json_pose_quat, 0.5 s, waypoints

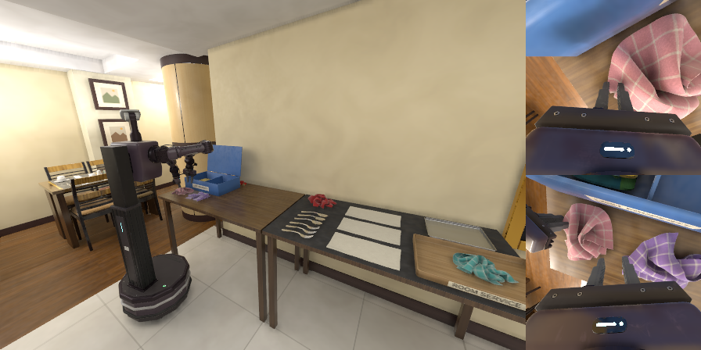R 440 -70 132, 10 23 -97, 15 -97 -21, 31. L 502 123 15, 11 -11 -99, -68 -73 0, 14. Base. Camera -917 -1383 656, 89 38 -26, 38 -92 -3
{"right": {"position": [0.440, -0.070, 0.132], "rotation": [0.110, -0.990, -0.071, -0.057], "gripper": 0.031}, "left": {"position": [0.502, 0.123, 0.015], "rotation": [0.030, 0.927, -0.367, 0.073], "gripper": 0.014}, "base": [0.000, 0.000, 0.000]}

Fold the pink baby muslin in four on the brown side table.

{"left": {"position": [0.502, 0.125, 0.012], "rotation": [0.031, 0.928, -0.363, 0.073], "gripper": 0.007}}
